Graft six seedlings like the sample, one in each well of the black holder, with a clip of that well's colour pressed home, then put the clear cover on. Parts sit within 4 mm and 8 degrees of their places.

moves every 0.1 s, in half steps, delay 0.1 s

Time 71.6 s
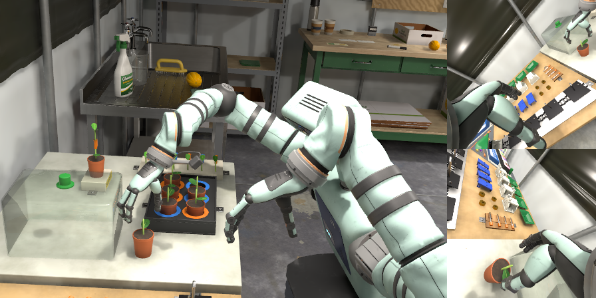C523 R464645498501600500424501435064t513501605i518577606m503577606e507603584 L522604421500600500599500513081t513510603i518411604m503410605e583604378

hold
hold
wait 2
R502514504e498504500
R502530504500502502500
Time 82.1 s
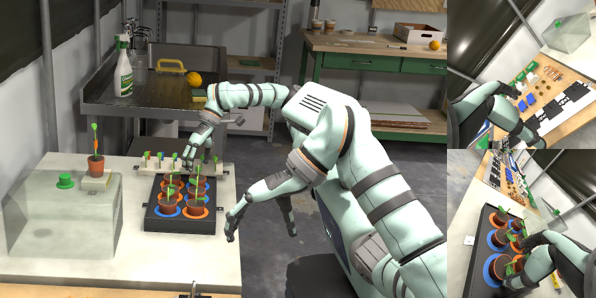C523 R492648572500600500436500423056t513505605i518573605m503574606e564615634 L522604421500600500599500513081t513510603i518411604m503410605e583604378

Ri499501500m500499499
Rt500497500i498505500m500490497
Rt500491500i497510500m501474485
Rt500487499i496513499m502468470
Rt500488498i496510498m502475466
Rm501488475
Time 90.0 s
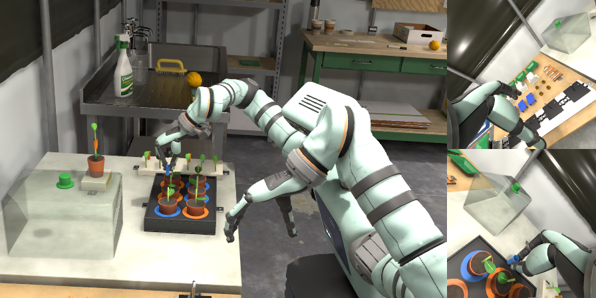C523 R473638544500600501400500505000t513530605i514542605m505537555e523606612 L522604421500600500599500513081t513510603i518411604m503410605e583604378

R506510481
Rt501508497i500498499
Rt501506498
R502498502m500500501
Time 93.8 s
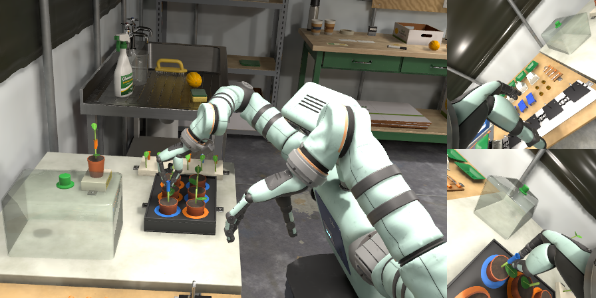C523 R475646538498600494400498505000t513533604i514543605m505538553e521609612 L522604421500600500599500513081t513510603i518411604m503410605e583604378

R502490502t503508497i502491497
R502488500t502506498i501493497
R502490500t502505499i500493498
Ri500495498m500500501
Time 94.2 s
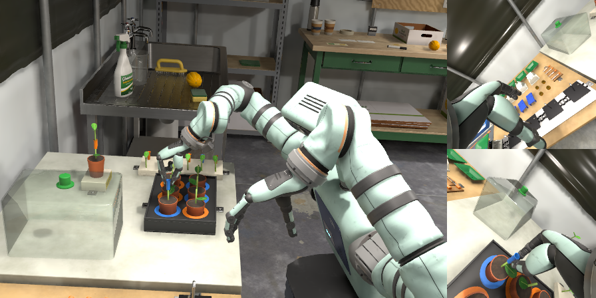C523 R475645538498600494400498505000t514532604i514544606m505538553e522608612 L522604421500600500599500513081t513510603i518411604m503410605e583604378

Rt501505499i501496499m500500502
Rt501504499m500499503
Rt500504499
Rm500500502
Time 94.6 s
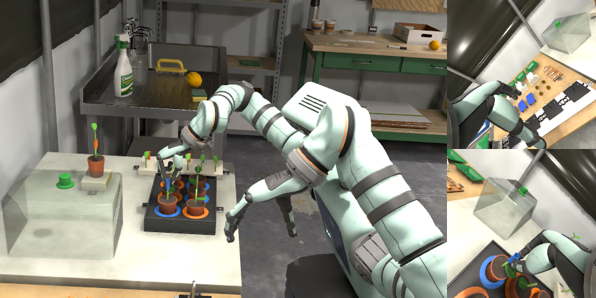C523 R475645538498600494400498505000t514532604i514544606m505537555e522608612 L522604421500600500599500513081t513510603i518411604m503410605e583604378

hold
Rm500500501
R502498500
R502500500
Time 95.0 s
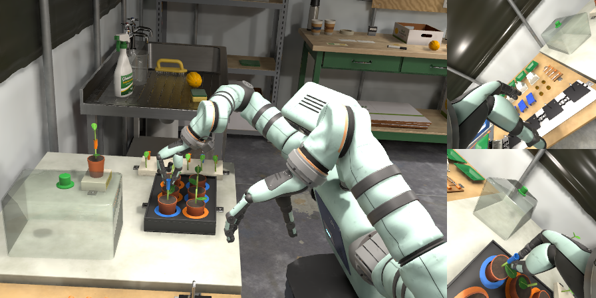C523 R475645538498600494400498505000t513531605i514544606m505537556e522608612 L522604421500600500599500513081t513510603i518411604m503410605e583604378

R502504500
R502504502
R504502502
hold
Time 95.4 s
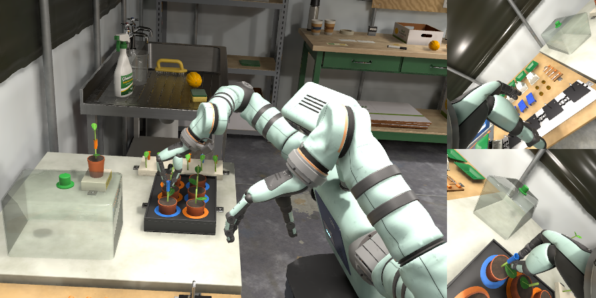C523 R475646538498600494400498505000t513531605i514544606m505537557e521609612 L522604421500600500599500513081t513510603i518411604m503410605e583604378

R502498500
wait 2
Rt501503499i500497499
Rt500501500i500499500
Rt500499500i500501500
Rt500499500i500502500
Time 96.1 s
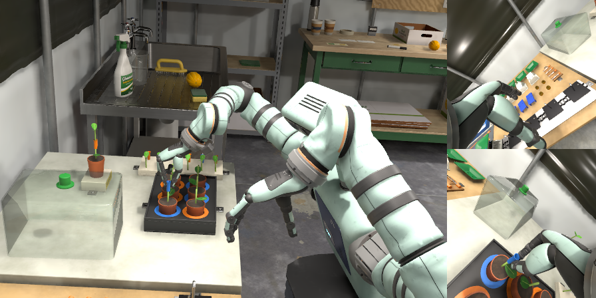C523 R475646538498600494400498505000t513531605i514544606m505537557e521609612 L522604421500600500599500513081t513510603i518411604m503410605e583604378

Rt500498500i500502500
Rt500497500i500503500
Rt500494500i499508500m500500501
Rt500494500i499509500m500500503
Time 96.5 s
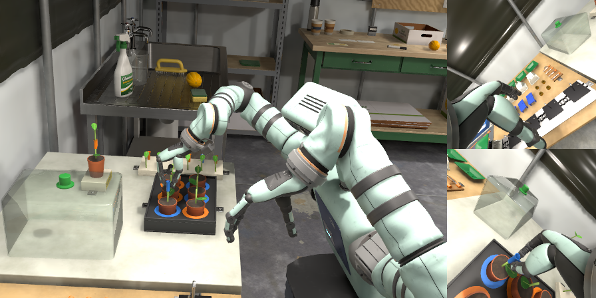C523 R475646538498600494400498505001t513528605i514547606m505537557e521609612 L522604421500600500599500513081t513510603i518411604m503410605e583604378

Rt500497500i499507500m500499503
Ri499503500m500499503
Rm500500502
Rm500500502
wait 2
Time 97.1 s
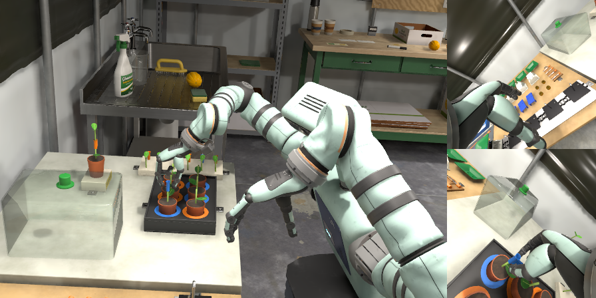C523 R475646538498600494400498505008t513524605i513554606m505536561e521609612 L522604421500600500599500513081t513510603i518411604m503410605e583604378

R501476508
R496458522m500501501
R486466555
R479484586502498500500
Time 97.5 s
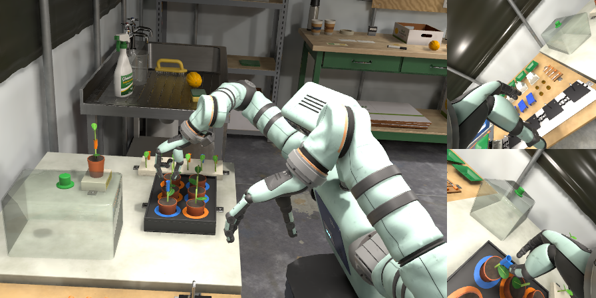C523 R474641542498600494400498505008t513524605i513554606m505536562e523608613 L522604421500600500599500513081t513510603i518411604m503410605e583604378

R474500602502498498500
R471508604502498498500
R473512604504498500500
R473512604
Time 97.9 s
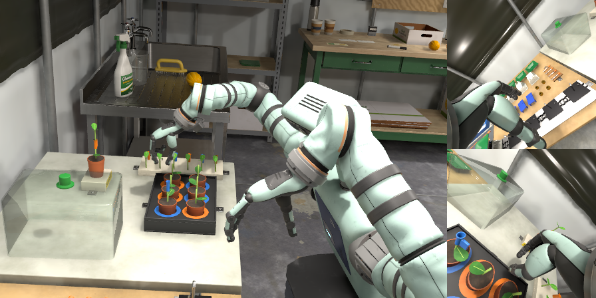C523 R467642564499600495400499503009t513524605i513554606m505537563e535611623 L522604421500600500599500513081t513510603i518411604m503410605e583604378

R474510602504500500500
R474510600504498498500
R474510602
R474512602502498500500
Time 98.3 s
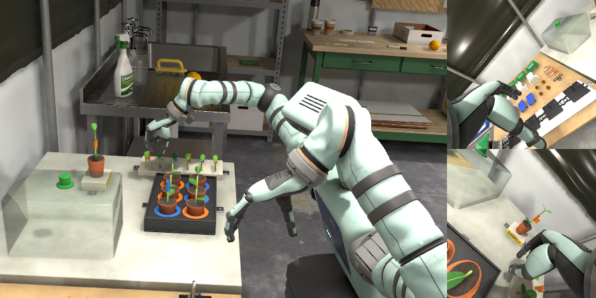C523 R461645587500600497400500502009t513524605i513554606m505537563e545614629 L522604421500600500599500513081t513510603i518411604m503410605e583604378

R474512602504498500500
R474512600
R475514592504498500500
R478516582504498500500
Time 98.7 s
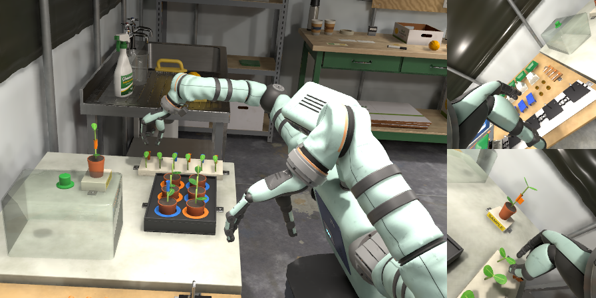C523 R456648607500600498400500501009t513524605i513554606m505537563e549614631 L522604421500600500599500513081t513510603i518411604m503410605e583604378

R486520557
R493518529
R499510512
hold
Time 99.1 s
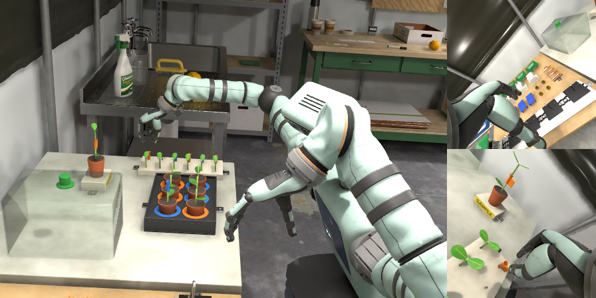C523 R452653621500600500400500500009t513524605i513554606m505537563e548616631 L522604421500600500599500513081t513510603i518411604m503410605e583604378

hold
hold
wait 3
R502512498
R502528498
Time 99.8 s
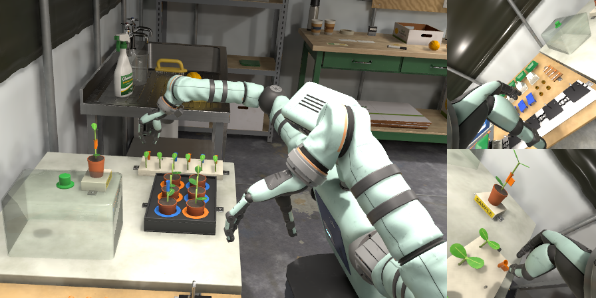C523 R452653621500600500400500500009t513524605i513554606m505537563e548616631 L522604421500600500599500513081t513510603i518411604m503410605e583604378

R502530500
R502526500
R502524498
R502520498
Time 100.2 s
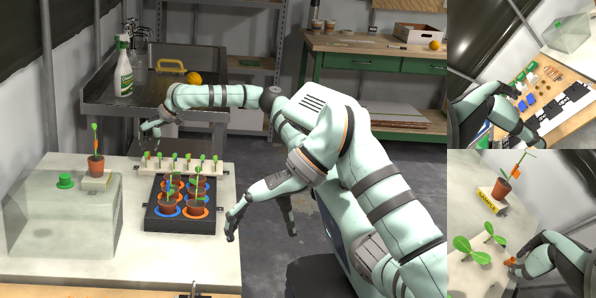C523 R452660621500600500400500500009t513524605i513554606m505537563e548616631 L522604421500600500599500513081t513510603i518411604m503410605e583604378

hold
R502500498
hold
R502496500
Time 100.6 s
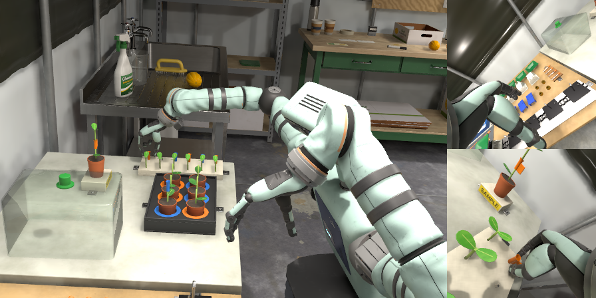C523 R452663620500600500400500500009t513524605i513554606m505537563e548617631 L522604421500600500599500513081t513510603i518411604m503410605e583604378

Rt499504500i500496500
Rt500506500i501494500
Rt500506500i501493500
Rt500506500i501493500
Rt500506500i501493500
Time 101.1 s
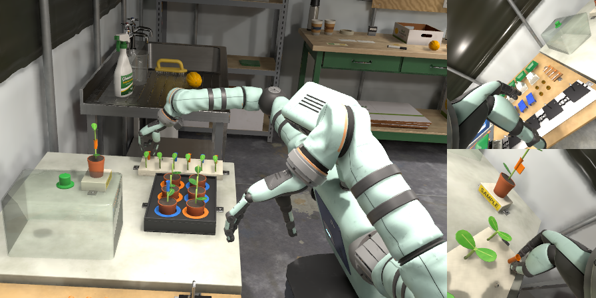C523 R452663621500600500400500500000t513530605i514548606m505537563e548617631 L522604421500600500599500513081t513510603i518411604m503410605e583604378

Rt500506500
Rt500503498i500495498
Rt501506497i501494498m500500498
Rt501507497m500500497
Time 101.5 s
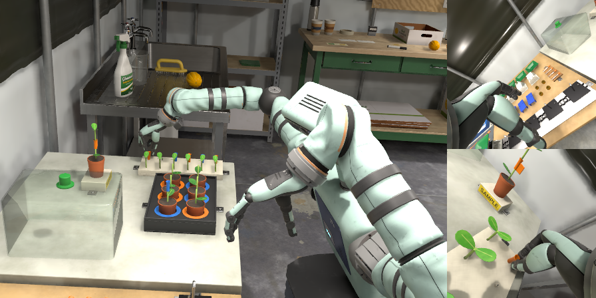C523 R452663621500600500400500500000t512531605i514544606m505537563e548617631 L522604421500600500599500513081t513510603i518411604m503410605e583604378

Ri501496499
Rm500500497
Rt501509497i500496498
Ri500494498m500500497
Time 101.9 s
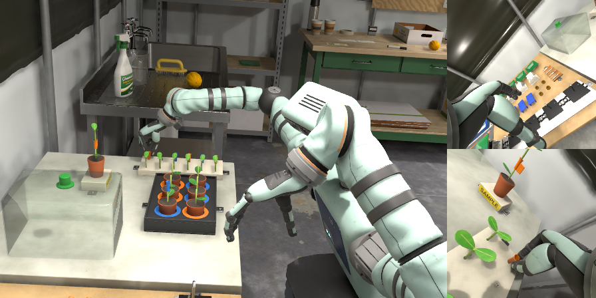C523 R452663621500600500400500500000t513532605i514544606m505537559e548617631 L522604421500600500599500513081t513510603i518411604m503410605e583604378

R502494498t501505498i501495498
R502482498t501504499i501495498m500500498
R504466498
R507446489
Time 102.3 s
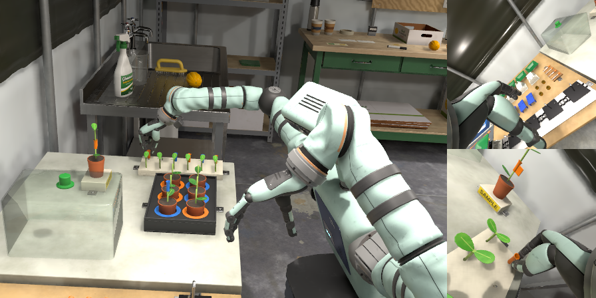C523 R452661620500600500400500500000t513532604i514545606m505537556e548617631 L522604421500600500599500513081t513510603i518411604m503410605e583604378

R511432475
R519436448
R528446424500502500500
R533462413
